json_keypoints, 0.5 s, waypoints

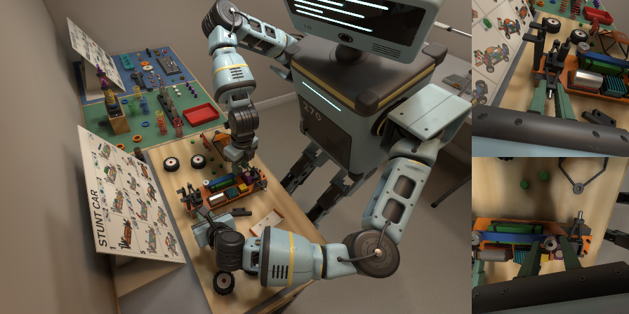R 417 -22 103, 0 0 -100, -96 -29 0, 33. L 590 62 60, -1 -85 -53, -100 1 0, 16. Base. Camera 708 437 742, -35 -59 -73, -88 47 4
{"right": {"points": [417.2, -22.2, 222.9, 442.1, -14.6, 102.9, 391.9, -30.0, 103.0]}, "left": {"points": [590.7, 163.6, 123.3, 572.3, 61.8, 59.9, 607.9, 61.6, 60.0]}, "base": [0.0, 0.0, 0.000]}

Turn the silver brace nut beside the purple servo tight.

{"right": {"points": [416.9, -22.6, 225.0, 422.9, 2.8, 105.0, 410.8, -48.3, 105.0]}, "left": {"points": [590.2, 163.3, 123.5, 579.8, 61.4, 60.1, 599.9, 61.3, 60.1]}, "base": [0.1, 0.0, 0.000]}
